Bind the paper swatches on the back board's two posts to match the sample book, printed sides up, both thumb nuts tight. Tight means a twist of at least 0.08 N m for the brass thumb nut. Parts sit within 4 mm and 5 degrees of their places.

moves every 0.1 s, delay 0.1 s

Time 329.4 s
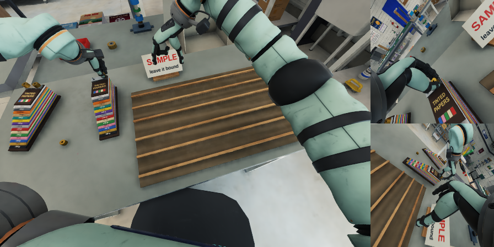C561 R486567344500600500400500498050t513497604i512582605m505536562e555547295 L423581348500600500526500403008t512470604i520453604m506447605e384513270 E509549

Lt499495499m500505498
Lt500498499i500500501m500502499
Lt500499500i500501500m499500500
Lt500501500i500501500m500499500
Lt500501500i500499499m500498500
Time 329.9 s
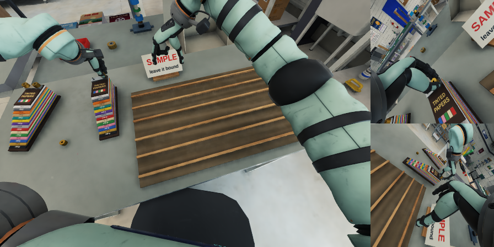C561 R486567343500600500400500498050t513497604i512582605m505536562e555547295 L423581348500600500526500403011t513472604i519452604m505446605e384513270 E509549

Lt500502500i500497500m500498500
L500498499t500503500i500496500m500496500
Lm500498500
Lt500503500i500497501
Lt500503500i500496501
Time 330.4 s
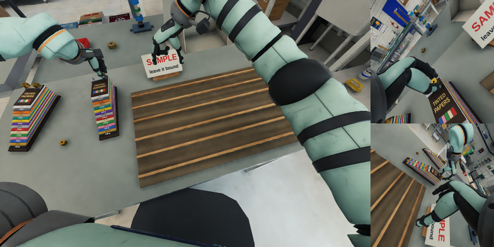C561 R486567343500600500400500498050t513497604i512582605m505536562e555547295 L423581348500600500526500403017t512475604i519448604m505442605e384513270 E509549

hold
Lt500502500i500497500
hold
L501494499500494500500
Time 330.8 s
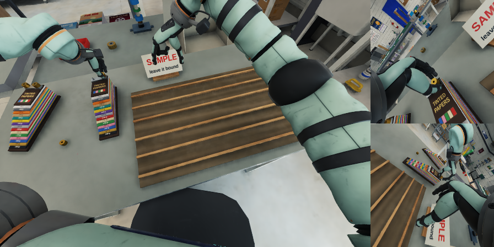C561 R486567343500600500400500498050t513497604i512582605m505536562e555547295 L423581348500600500526500403022t512478604i519444605m505442605e384513270 E509549

L501490499500486500500
L501491499500471500500
L502493499499456500500
L502495499499449501500e537484535
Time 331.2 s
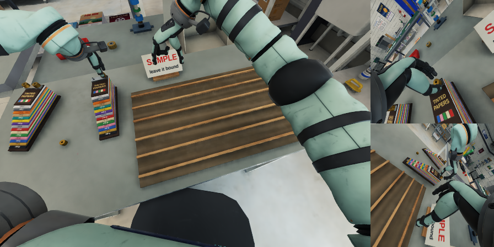C561 R486567343500600500400500498050t513497604i512582605m505536562e555547295 L423579349500600500548500412023t512478604i519443605m505442605e387511273 E509549

L502497499500447501500
L501498500500447501500
L501498499500447501500
L501498498500447501500
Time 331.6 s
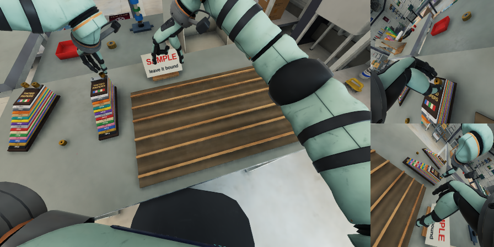C561 R486566343500600500400500498050t513497604i512582605m505536562e554547295 L423578348501600500599499483023t512478604i519443605m505442605e405506290 E509549

L501498499500447501500
L501498500500447501500
L501499499500448500500
L501499499500448500500
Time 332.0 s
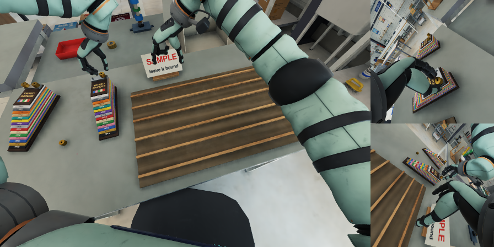C561 R486566343500600500400500498050t513497604i512582605m505536562e554547295 L423577349500600500585500553023t512478604i519443605m505442605e414509297 E509549

L500498499500448500500
L500498498500449500500
L500499498500449500500
L500499498500448500500
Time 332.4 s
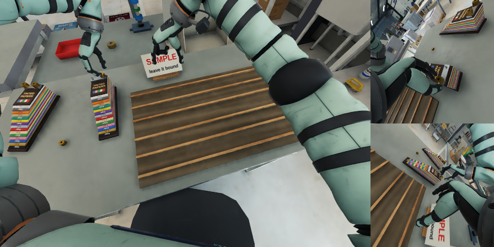C561 R486566343500600500400500498050t513497604i512582605m505536562e554547295 L423577349500600500520500598023t512478604i519443605m505442605e417517301 E509549

L499499497500448500500
L499499497500449500500
L500499497501449500500
L500499497501448500500
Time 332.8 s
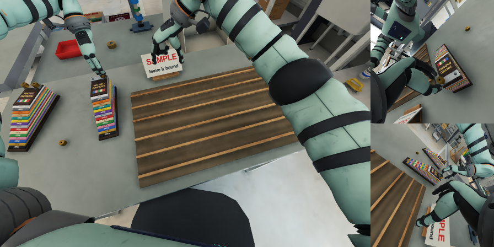C561 R486566343500600500400500498050t513497604i512582605m505536562e555547295 L422578349500600500443500583023t512478604i519443605m505442605e406524298 E509549

L500498497501447499500
L501497497502447499500
L501497498502447500500
L502497498502448500500
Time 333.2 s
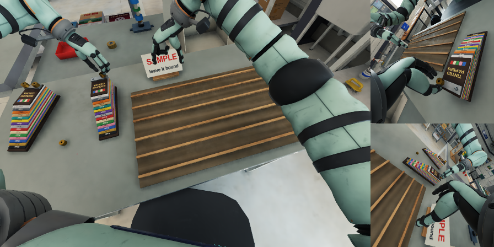C561 R486566343500600500400500498050t513497604i512582605m505536562e555547295 L422578348499600499401499516023t512478604i519443605m505442605e389526284 E509549

L502497498502448499500
L502497498502448499500
L502497498502450499500
L503497498502469499500
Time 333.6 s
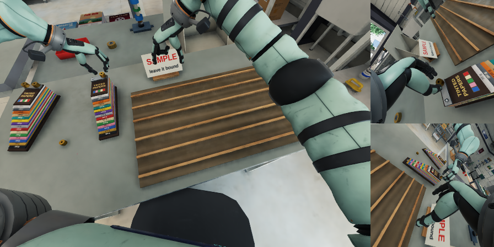C561 R486566343500600500400500498050t513497604i512582605m505536562e555547295 L422578348499600498427498432023t512478604i519443605m505442605e379522266 E509549

L503497498502489499500
hold
hold
L501501498t500498500i501501500m500502500
